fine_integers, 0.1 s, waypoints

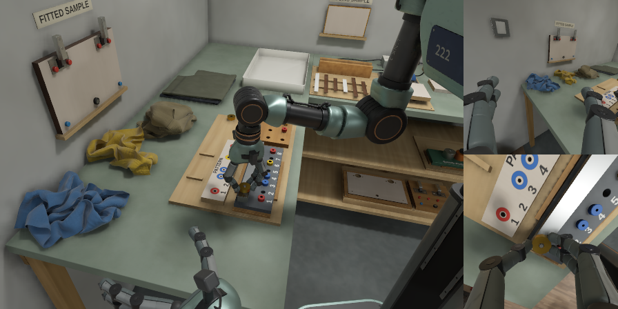R 409 -222 71, 0 1 -100, -96 -28 0, 24, tips 0 -21 146, 12 19 146, -12 20 147. L 593 104 229, 63 -77 -7, -77 -63 -5, 126, tips 0 75 145, 12 -74 147, -12 -74 147. Base. Camera 525 388 635, -10 -79 -60, -99 11 3
40938,-22158,7122,-25069,18866,56,2382,0,-2121,14557,1151,1950,14646,-1152,1992,14705,59342,10350,22931,17569,-8866,16773,12610,0,7514,14544,1151,-7408,14653,-1152,-7408,14653,0,0,0

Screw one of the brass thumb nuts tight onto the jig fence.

40889,-22088,7478,-29890,9590,72,3032,0,-2488,14563,1151,2332,14641,-1152,2377,14711,59272,10294,22962,17563,-8873,16783,12610,0,7516,14544,1151,-7410,14652,-1152,-7410,14652,5,-3,-1
